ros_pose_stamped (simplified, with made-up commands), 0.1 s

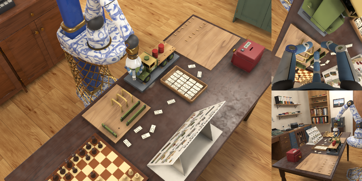R 419 -69 152, 4 -5 -100, 99 17 3, 28, tips 0 -22 147, 19 11 146, -19 11 146. Base. Camera 1156 -804 1398, -42 42 -80, 76 65 -6
pose: {position: {x: 0.4187, y: -0.0686, z: 0.1525}, orientation: {x: 0.644, y: 0.764, z: -0.007, w: 0.029}}
gripper: {position: 0.0276}
thumb: {thumb_x: 0.0000, thumb_y: -0.0219, thumb_z: 0.1466}
index: {index_x: 0.0189, index_y: 0.0108, index_z: 0.1464}
middle: {middle_x: -0.0190, middle_y: 0.0105, middle_z: 0.1463}
base: {forward: 0.0000, left: 0.0000, turn_left: 0.000}

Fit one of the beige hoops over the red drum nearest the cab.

pose: {position: {x: 0.4225, y: -0.1123, z: 0.1354}, orientation: {x: 0.773, y: 0.633, z: -0.017, w: 0.037}}
gripper: {position: 0.0281}
thumb: {thumb_x: 0.0000, thumb_y: -0.0219, thumb_z: 0.1470}
index: {index_x: 0.0192, index_y: 0.0109, index_z: 0.1465}
middle: {middle_x: -0.0193, middle_y: 0.0107, middle_z: 0.1464}
